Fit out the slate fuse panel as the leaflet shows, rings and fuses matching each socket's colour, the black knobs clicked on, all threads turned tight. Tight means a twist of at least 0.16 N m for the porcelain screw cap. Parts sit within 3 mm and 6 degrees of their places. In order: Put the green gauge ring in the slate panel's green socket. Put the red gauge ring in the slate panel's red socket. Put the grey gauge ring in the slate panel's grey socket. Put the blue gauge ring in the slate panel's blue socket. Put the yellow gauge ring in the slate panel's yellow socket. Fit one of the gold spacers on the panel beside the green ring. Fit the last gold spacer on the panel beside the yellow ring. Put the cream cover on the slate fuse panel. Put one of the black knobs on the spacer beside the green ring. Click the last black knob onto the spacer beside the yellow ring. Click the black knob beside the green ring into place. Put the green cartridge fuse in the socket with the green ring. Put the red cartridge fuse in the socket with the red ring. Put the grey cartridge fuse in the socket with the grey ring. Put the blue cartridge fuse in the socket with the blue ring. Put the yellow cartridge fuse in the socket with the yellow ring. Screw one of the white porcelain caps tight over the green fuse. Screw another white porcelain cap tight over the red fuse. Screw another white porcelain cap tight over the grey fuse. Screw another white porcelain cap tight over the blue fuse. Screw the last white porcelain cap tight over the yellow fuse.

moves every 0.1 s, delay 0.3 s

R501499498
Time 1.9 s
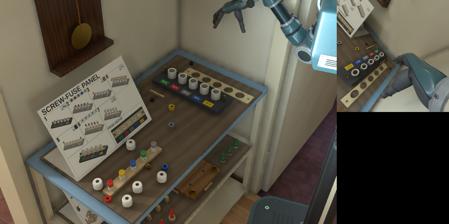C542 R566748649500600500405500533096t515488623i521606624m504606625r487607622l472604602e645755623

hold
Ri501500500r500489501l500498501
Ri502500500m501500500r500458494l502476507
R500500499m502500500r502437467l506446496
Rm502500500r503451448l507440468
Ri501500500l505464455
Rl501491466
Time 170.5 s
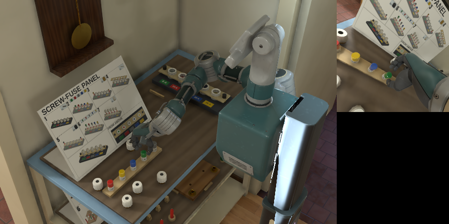C542 R480811536500600500421500562034t515522624i524571625m507571625r490540566l479539560e542755592

hold
Rt500505500i500495500m500495500
hold
Ri500495500m500495500
Rt500504500i500495500m500495500
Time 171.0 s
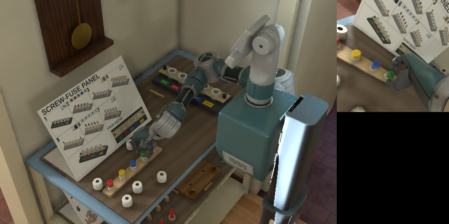C542 R480813536500600500421500562032t515523624i524570625m507570625r490540566l479539560e543755592

Ri500495500m500495500
Rt500503500i500495500m500495500
Rt500504500i500495500m500495500
Rt500499500i500494500m500495500
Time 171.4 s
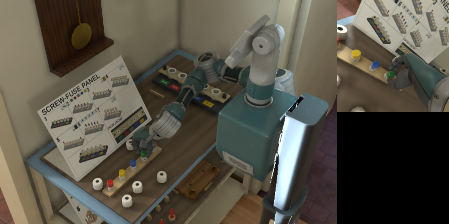C542 R480813536500600500421500562021t515528624i524564625m507564625r490540566l479539560e543755592

Rt501503499i499498499m500499499
Rt501511497i499497498m499497498r500500498l500500498
Rt502518495i498495498m499495497r500500497
Rt502518495i498492498m499493497r500500497l501500497
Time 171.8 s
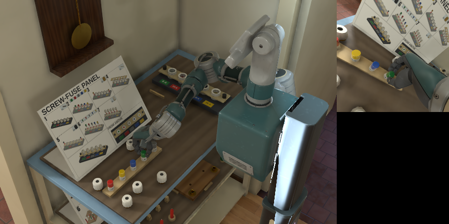C542 R480813536500600500421500562017t515528625i524559626m507560626r490540566l479539560e543755592

Ri498491497m500492497r500500497
Rt501516495i499490496r500500497l501501497
Rr500500497
Rr500500497l500500498
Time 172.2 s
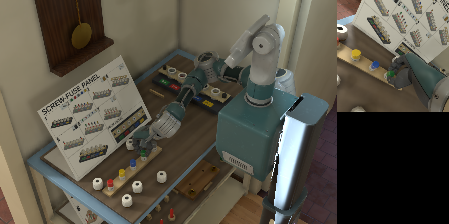C542 R480813536500600500421500562014t515531624i523560626m506560625r490540563l479539557e543755592

Ri498491497r500501497l500500498
R500498498
R500489498
R500478499r499501498l500501498
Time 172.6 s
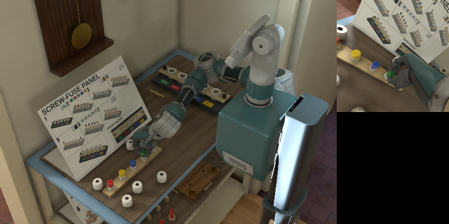C542 R480813536500600500421500562014t515531624i525559625m506560625r490540559l479540554e543755592

R501466502
R503461507500501500500
R506465525500503500500r500501499l500501499e516479518
R510476543500505500500e531480526
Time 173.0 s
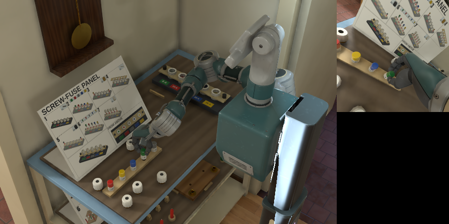C542 R480807536500600500422500562014t515531624i524560625m506560625r490541557l479540552e542752593

R512486556500506500500e542483529
R513492558500507500500e545487526
R514495558500507500500
R514496557500507500500
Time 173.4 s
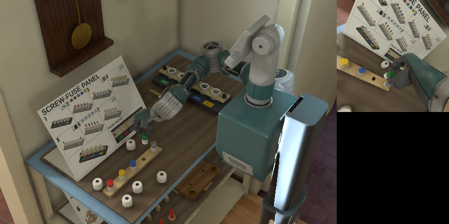C542 R484795551500600500425500566014t515531624i524560625m506560625r490542556l478542551e553744602

R513497557501507500500
R513497558501507500500e543491512
R513497558500507500500e541491509
R514497558500507500500e540492507
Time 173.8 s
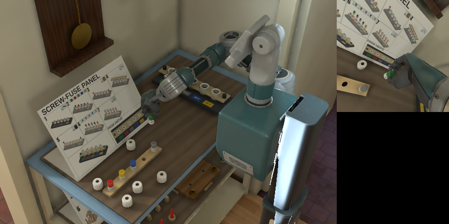C542 R489793575500600500432500573014t515531624i524560625m506560625r490542556l478542551e571741610

R513498558500507500500e534494504
R513497558501507500500e531493503
R513497558501507500500
R514497558501507500500
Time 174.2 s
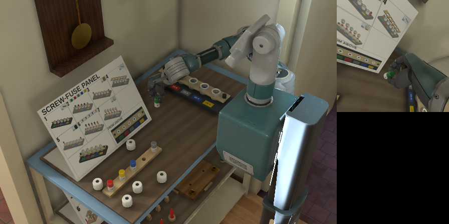C542 R494793599500600499439501580014t515531624i524560625m506560625r490542556l478542551e586738613

R514497558500507500500
R513497558500507500500
R513497558501507501500
R513498557501507501500e506496500
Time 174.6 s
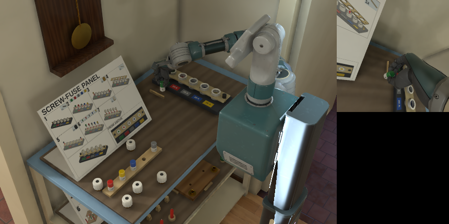C542 R499792623501600499447501585014t515531624i524560625m506560625r490542556l478542551e596736613

R514501558501507500500
R512505555501506500500
R510513543500505500500
R507516528500504501500
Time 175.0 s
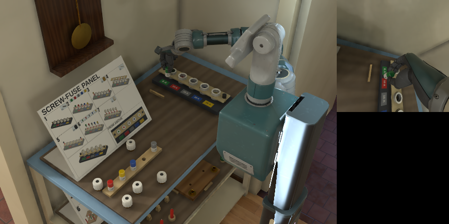C542 R503791644500600499455500589014t515531624i524560625m506560625r490542556l478542551e599735613

R503511513
R501504503
R500499499501500500500
R500499498
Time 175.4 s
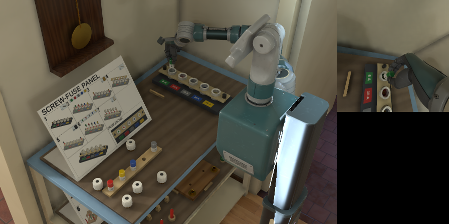C542 R507797661500600499461501592014t515531624i524560625m506560625r490542556l478542551e597737613

hold
hold
hold
R500506498
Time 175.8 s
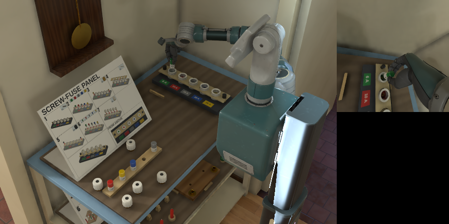C542 R507797661500600500461500592014t515531624i524560625m506560625r490542556l478542551e597738613

R501512499
R501516499
R501514499
R500513498
R500510498
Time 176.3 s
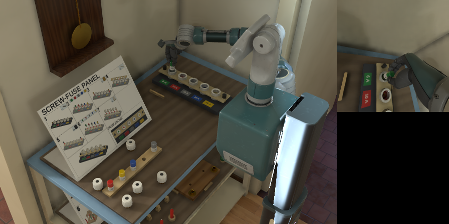C542 R507801661500600500461500592014t515531624i524560625m506560625r490542556l478542551e597739613

R500507498
hold
hold
Rt500512497i498493498m500493497r500501500
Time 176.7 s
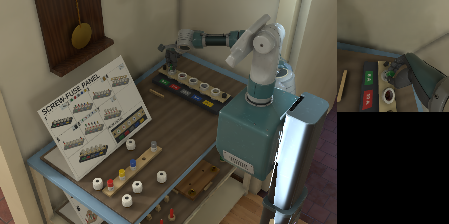C542 R507806661500600500461500592014t515531624i524560625m506560625r490542556l478542551e596741613

Rt500504499i499498499m500498499r500501500
Rt500499500i500501500m500501500r500499500
Rt500499500m500502500r500499500
Rt500499500i500502500m500502500
Rt500498500i500503500m500502500
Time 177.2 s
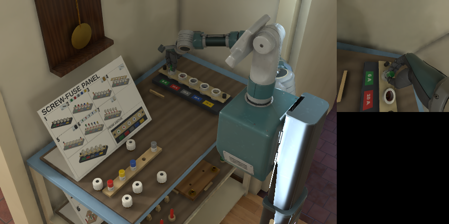C542 R507806661500600500461500592016t515530624i524560625m506561625r490543556l478542551e596741613

Rt500495500i500507500m500507500r500500501l500499501
Rr500499502l500499503
Rt500498500r500499506
Rr500499504l501499506
Rl501500504
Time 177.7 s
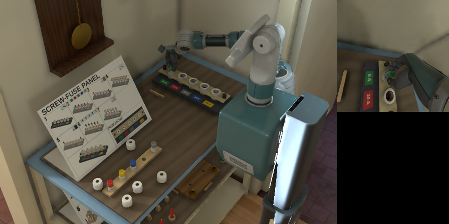C542 R507806661500600500461500592026t514526624i524566625m506566625r490542557l478541551e596741613

Rr500500502l500500503
Rl500500502
Rr500500502
Rr500500502
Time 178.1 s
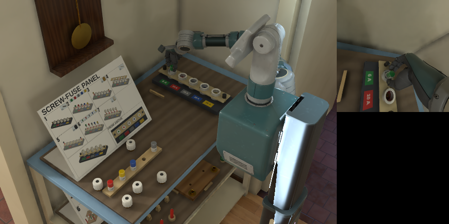C542 R507806661500600500461500592029t514525624i524568625m506569625r490541562l478540557e596741613

Rr500500502
R500493499r500500502l501499501
R500484499e501491501
R498476491500497500500r500500501
R494475476500492500500
R490480460500487500500i499501500
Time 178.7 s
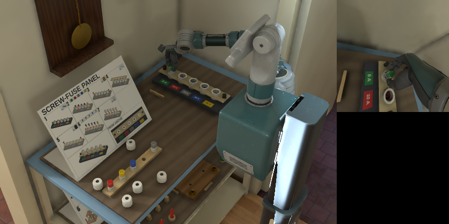C542 R507803661500600500461500592029t514525624i524568625m506569625r490540565l479539559e596740613

R489486449500484500500
R489493442500482499500t501499500i500501500
R490498440500481499500
R491501439500481500500m500501500e505500499
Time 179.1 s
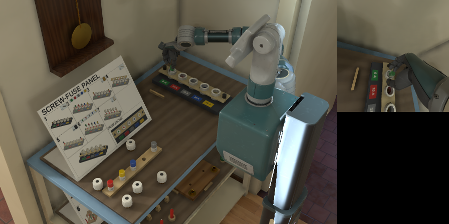C542 R503795645500600500445500583030t514525624i523569625m506569625r490540566l479539560e600737613

R492502439500482500500e503498500
R493501439499482500500
R494502439499482500500
R494501439499483500500i500501500
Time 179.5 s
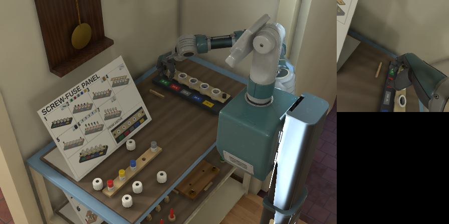C542 R500795621500600501425500566031t515524624i524570625m507570625r490540566l479539560e602736613

R495502439500483500500
R495501439500483500500
R495502439500482500500e485502501
R494501439500482500500t500499500m500501500
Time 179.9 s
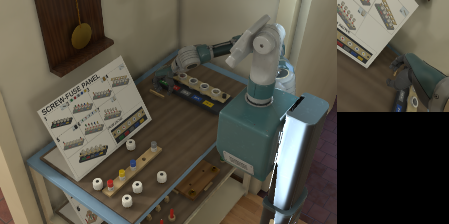C542 R498796600500600500413500549032t515524624i524570625m507570625r490540566l479539560e600738613

R493501440500482500500
R492502439499482499500
R491502439499482499500
R490501439500482500500i500501500e462505495
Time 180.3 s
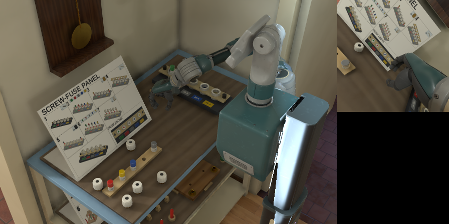C542 R496796576500600501403500526033t515523624i524570625m507571625r490540566l479539560e591740613

R489501440500481500500
R486501441500481500500t500499500m500501500
R484502442499480500500
R481501443499480500500e453503483
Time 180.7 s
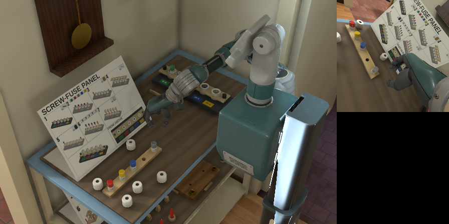C542 R492797549500600500400500497033t515523624i524571625m507571625r490540566l479539560e576742611

R478501445500480500500e453499482
R473501448500480501500
R470501451500479500500
R466501456499479500500
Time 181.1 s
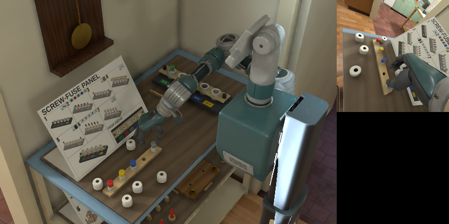C542 R485798530501600500404501473035t515522624i524571625m507572625r490540566l479539560e557744604

R462501461499479501500
R458504466499480501500
R453507471500480501500
R456512478500482500500e469502467
